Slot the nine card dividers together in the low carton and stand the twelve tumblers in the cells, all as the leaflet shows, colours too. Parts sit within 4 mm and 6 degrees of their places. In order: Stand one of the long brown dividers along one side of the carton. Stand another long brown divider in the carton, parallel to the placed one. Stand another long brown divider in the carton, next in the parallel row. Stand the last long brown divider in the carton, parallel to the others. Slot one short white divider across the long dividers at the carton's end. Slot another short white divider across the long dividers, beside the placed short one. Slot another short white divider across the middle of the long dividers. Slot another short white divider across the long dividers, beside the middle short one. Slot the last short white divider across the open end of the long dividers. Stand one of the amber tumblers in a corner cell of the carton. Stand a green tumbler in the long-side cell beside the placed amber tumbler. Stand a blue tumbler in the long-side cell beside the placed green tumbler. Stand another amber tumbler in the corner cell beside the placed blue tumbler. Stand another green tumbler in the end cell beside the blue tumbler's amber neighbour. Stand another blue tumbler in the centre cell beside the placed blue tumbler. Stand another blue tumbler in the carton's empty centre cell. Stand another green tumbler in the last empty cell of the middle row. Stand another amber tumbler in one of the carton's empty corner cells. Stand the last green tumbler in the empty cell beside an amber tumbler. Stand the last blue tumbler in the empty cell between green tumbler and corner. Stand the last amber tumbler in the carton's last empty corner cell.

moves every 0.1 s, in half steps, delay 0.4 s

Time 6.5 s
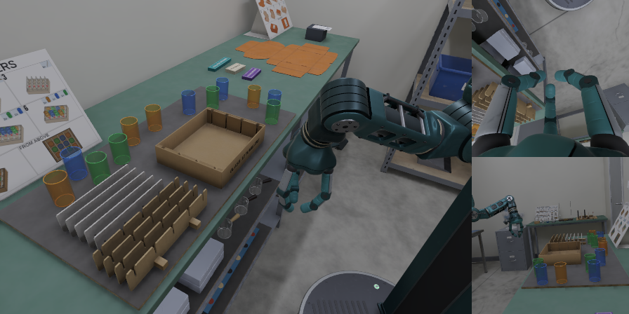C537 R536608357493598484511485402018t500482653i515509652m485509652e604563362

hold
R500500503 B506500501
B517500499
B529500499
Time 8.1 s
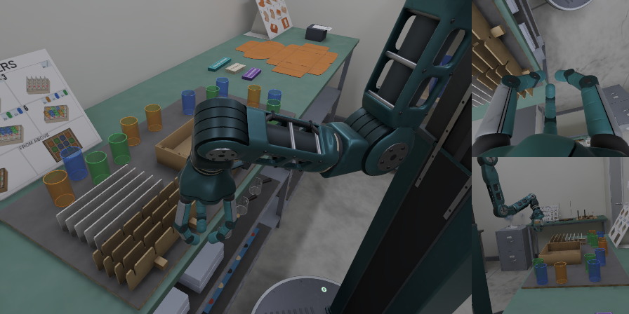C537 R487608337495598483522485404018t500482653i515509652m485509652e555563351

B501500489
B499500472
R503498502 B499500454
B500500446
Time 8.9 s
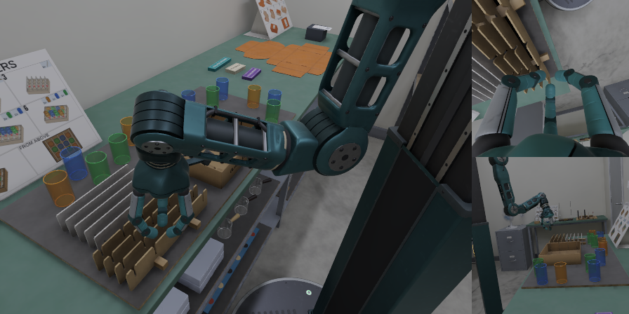C537 R471607342493598484515485402018t500482653i515509652m485509652e539563351

R502500497
R500500497
hold
hold
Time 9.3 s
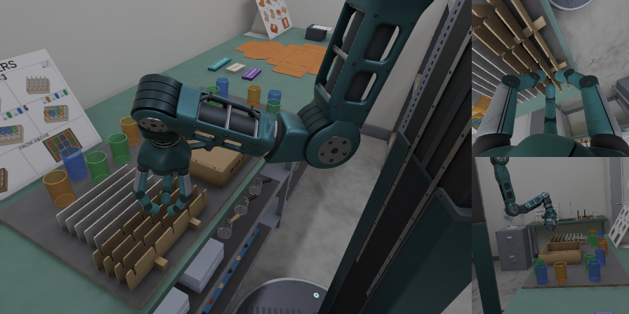C537 R470608355492598484503485401018t500482653i515509652m485509652e539563354

hold
hold
R505502504
R508508506
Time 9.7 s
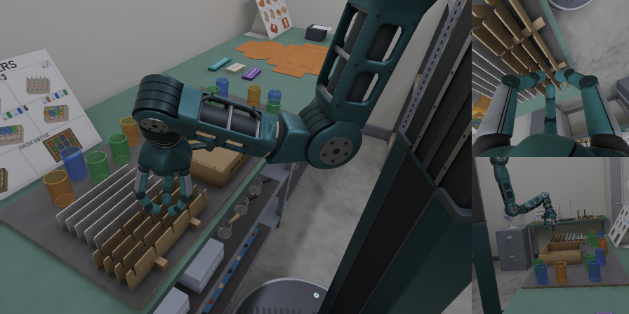C537 R470608354492598485503485401018t500482653i515509652m485509652e539563354

R506526505
R502542504
R502542501
R502534501
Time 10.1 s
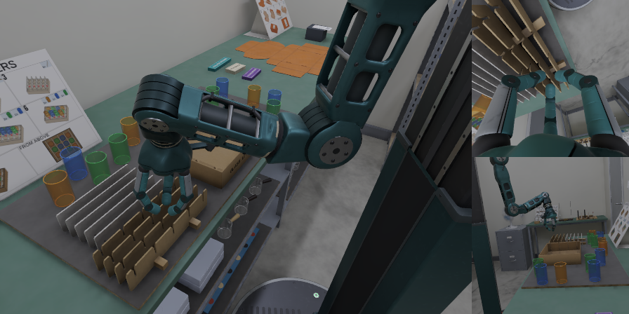C537 R470608354492598485504485401018t500482653i515509652m485509652e539563354

R500518500
R500506500
hold
hold
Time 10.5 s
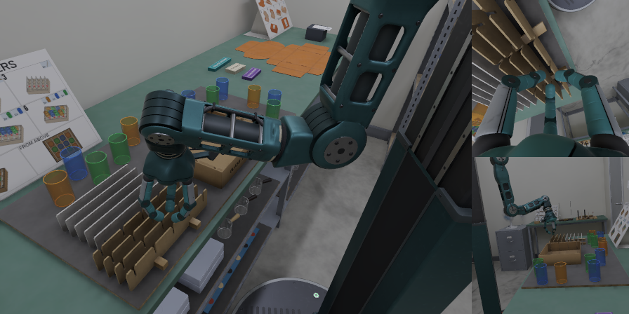C537 R471615355492598485504485401018t500482653i515509652m485509652e541564354

hold
R500514500
R500528500
R501530498
R501524498t500504500i498499500m502499500
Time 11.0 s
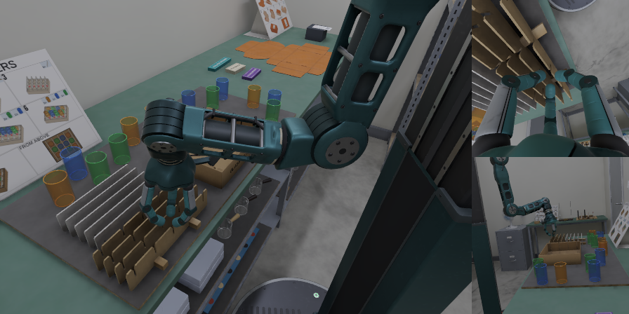C537 R471617355492598485504485401018t500482653i515509652m485509652e542564355

R500516500t500506500i496498500m504498500
R500510500t500506500m504497500
Rt500506500i496498500m505497500
Rt500506500i496498500m505497500
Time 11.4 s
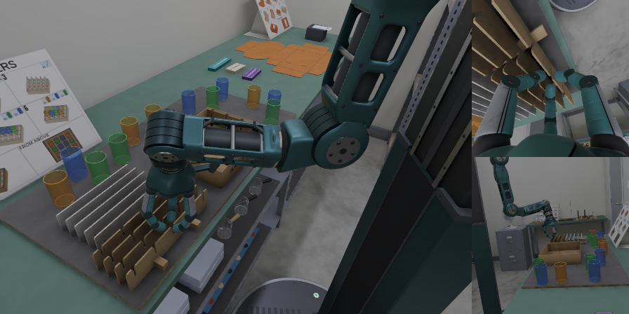C537 R471623355492598485504485401018t500482653i515509652m485509652e542564355

Rt500506500i496498500m505497500
Rt500501500i499500500m505497500
R500496500t500504498i496498498m503498498
R500482500t500508495i490494494m509495494
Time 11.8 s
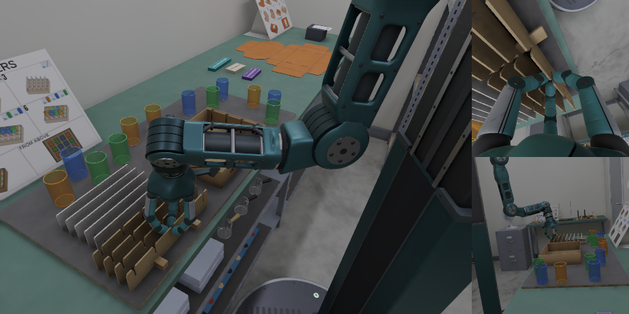C537 R471624355492598485504485401007t500489653i512507653m490506653e542564355

R500464500t500513493i484491490m514492490
R500448503t500514492i482490489m516491489
R502440507
R513446530
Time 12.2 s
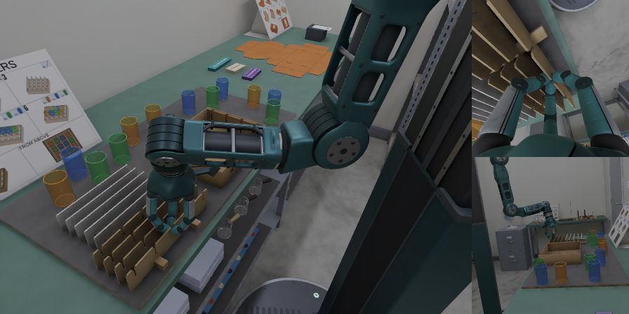C537 R471624355492598485504485401003t500492653i511506653m493504653e542564355

R525460554
R537474580
R545484596
R548492603
